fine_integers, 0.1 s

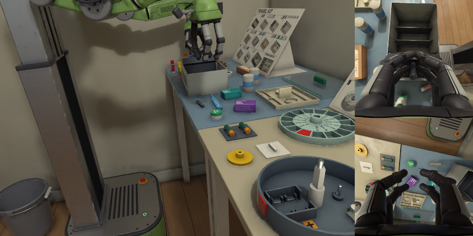R 434 -339 997, 0 0 -100, -22 97 0, 24, tips 18 -20 147, 18 20 147, -18 20 147, -18 -19 146. L 497 72 933, -5 -59 -81, -100 8 0, 0, tips 19 8 146, 18 -5 146, -18 -13 147, -18 11 147. Base. Camera 246 -1069 1147, 10 91 -41, 98 -16 -11
43398,-33939,99713,-3525,31185,65,2427,1842,-2024,14671,1842,2003,14657,-1842,2004,14658,-1842,-1933,14638,49665,7159,93298,17798,-19193,5752,0,1864,756,14579,1842,-550,14573,-1842,-1264,14686,-1842,1140,14687,0,0,0

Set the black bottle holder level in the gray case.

43407,-33932,99711,-3524,31181,74,2462,1842,-2075,14625,1842,2034,14667,-1842,2034,14667,-1842,-1963,14647,49669,7166,93313,17799,-19194,5750,0,1865,562,14494,1842,-211,14414,-1842,229,13989,-1842,-354,13989,-4,2,-1
